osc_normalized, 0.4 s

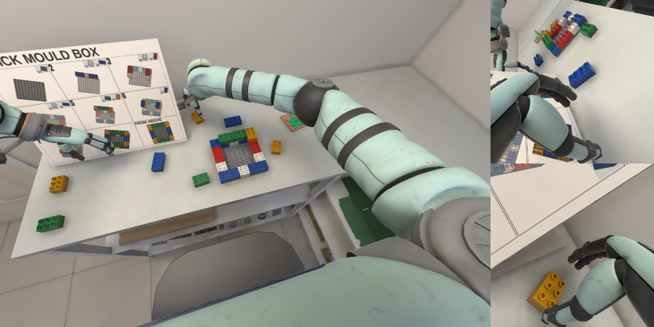R 650 11 54, 0 0 -100, 94 35 0, 66, tips 13 0 104, 20 78 105, 5 79 105. L 503 301 86, 0 0 -100, -4 100 0, 62, tips 13 -2 104, 20 -77 105, 6 -77 105. Base. Head -15 53. Camera 141 -18 529, 46 -16 -87, -26 -96 4

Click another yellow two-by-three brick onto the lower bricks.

[-0.002, -0.013, -0.067, 0.000, 0.000, 0.000, -0.50, 0.005, 0.021, 0.004, 0.000, -0.007, 0.000, 0.000, -0.017, 0.000, 0.000, 0.000, 0.000, 0.000, 0.000, 0.000, -0.54, 0.000, 0.000, 0.000, 0.000, 0.000, 0.000, 0.000, 0.000, 0.000, 0.000, 0.000, 0.000, 0.000, 0.000]
